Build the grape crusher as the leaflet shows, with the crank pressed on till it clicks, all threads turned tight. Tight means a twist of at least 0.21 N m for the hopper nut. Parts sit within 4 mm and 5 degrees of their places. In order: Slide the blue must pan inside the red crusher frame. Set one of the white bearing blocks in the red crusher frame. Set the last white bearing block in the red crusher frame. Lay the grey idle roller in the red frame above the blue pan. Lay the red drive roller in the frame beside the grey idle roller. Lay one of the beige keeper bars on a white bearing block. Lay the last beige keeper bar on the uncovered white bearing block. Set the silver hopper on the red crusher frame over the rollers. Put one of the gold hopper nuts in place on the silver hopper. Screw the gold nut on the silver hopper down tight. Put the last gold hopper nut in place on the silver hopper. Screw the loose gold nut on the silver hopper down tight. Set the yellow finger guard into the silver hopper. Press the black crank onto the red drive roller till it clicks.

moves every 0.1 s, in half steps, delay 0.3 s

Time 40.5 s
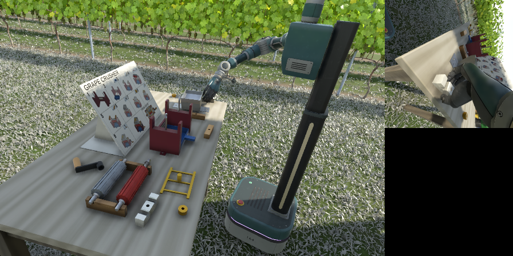C529 R536631586452588503493500400029t515525624i521569625m504568625r488568621l472570609e625552638

Rt502519494i500494498m500498498
Ri499492497m500496498r500498499
Rt500512497i500493498r500497499
hold
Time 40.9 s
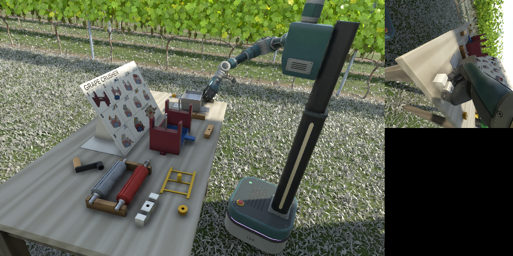C529 R536631586452588503493500400023t515528624i521566625m504566625r487564622l472564609e625552638

Rt500512496
Rm500497499r501497499
Rt500515496i499490498m500494499l500498500
R500484498t500516496
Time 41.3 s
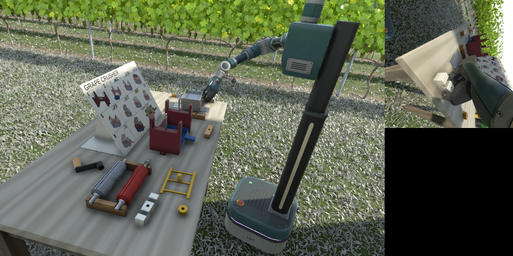C529 R536631586452588503493500400022t516529624i521566625m504565625r487563622l472564609e625552638

R500460500t500516495i500489497
R502432508t500517494i500490497
R505414515500502500500t500518494e522454517
R507406521t500520494i499489497m501494498e527448519
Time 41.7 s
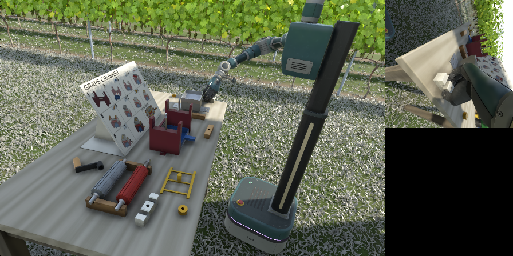C529 R536630586452588503493500400021t516529624i521565625m504565625r488563622l472563609e626551639

R508404525500504502500t500521493e530452516
R509402529e536456514
R509402531500504500500i500488496e533460511
R510408537498504500500e535466509
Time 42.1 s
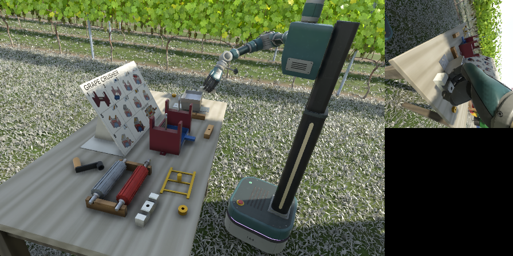C529 R537612590452588504492500400021t516529624i521565625m504565625r488563622l472562609e631540643

R513414548498506500500
R516430562500506500500
R521454575500508500500
R524474581500508500500
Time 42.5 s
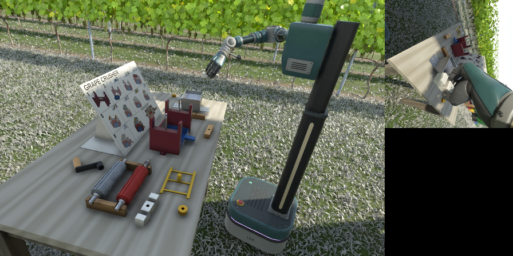C529 R539592598451587505489499401021t516529624i521565625m505565625r488563622l472562609e640532645

R526488578500506500500
R524496568500506502500e535494500
R521498555500506502500
R517494537
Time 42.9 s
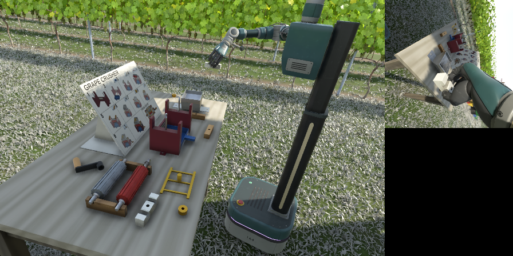C529 R543583615452587507483499401021t516529624i521565625m505565625r488563622l472562609e649531646

hold
hold
R499500496
hold
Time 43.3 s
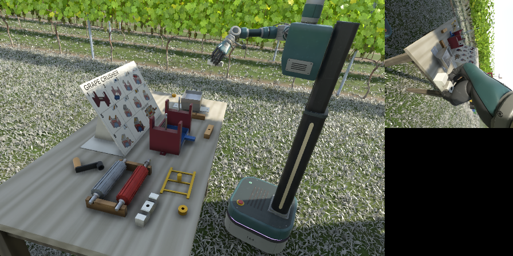C529 R547582626451587509480499402021t516529624i521565625m505565625r488563622l472562609e653530645

B500502500
B499507500
B498514500
B497522501
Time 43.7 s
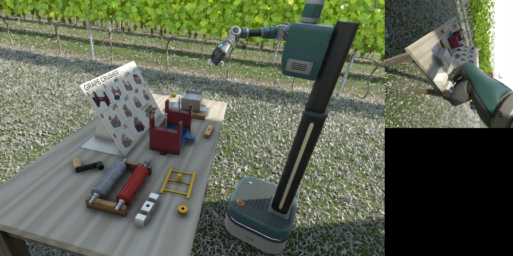C529 R547583626451587509480499402021t516529624i521565625m505565625r488563622l472562609e653530645

B496529501
B495536501
B494542500
B493548500
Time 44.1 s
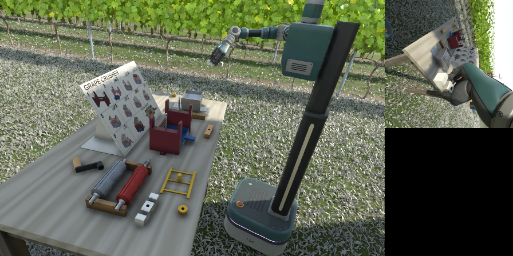C529 R544583619451587509480499402021t516529624i521565625m505565625r488563622l472562609e650530637

B492553501
B491558501
B491562501
B490566501
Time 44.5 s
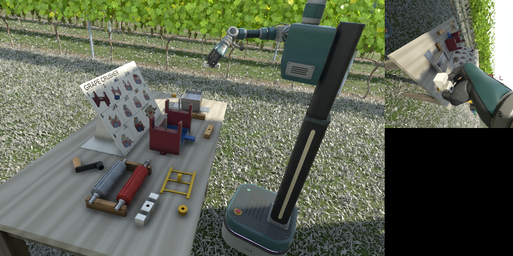C529 R538583602451587509481499402021t516529624i521565625m505565625r488563622l472562609e642530619

Rt499520493m500493497r500497499 B490569502
B489571501
B489572501
B489572501
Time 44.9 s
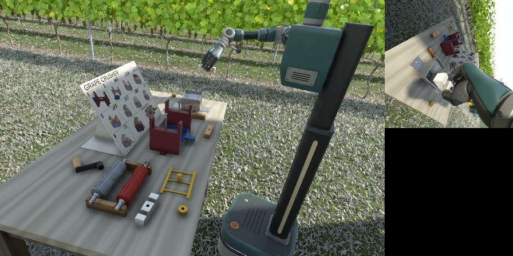C529 R528583576451587508481499402021t516529624i521565625m505565625r488563622l472562609e632530592

B490572501
B490572501
B490570501
B490567502
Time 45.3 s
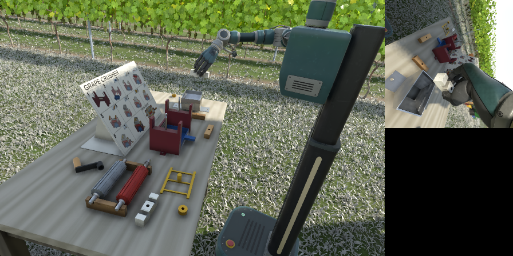C529 R516582546451587508481499402021t515529624i521565625m504564625r487563622l472562609e621530563

B490564501
B491560501
B492556501
R502498498 B493551501
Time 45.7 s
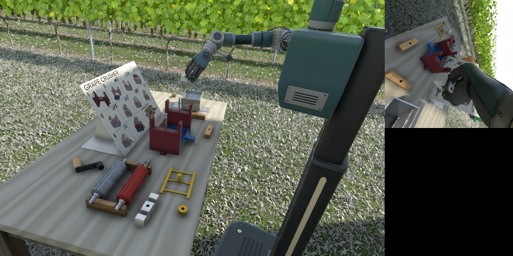C529 R505582518451587508482499402021t515529624i521565625m504564625r487563622l472562609e610530536

B493545501
B494538500
B495532500
B496525500
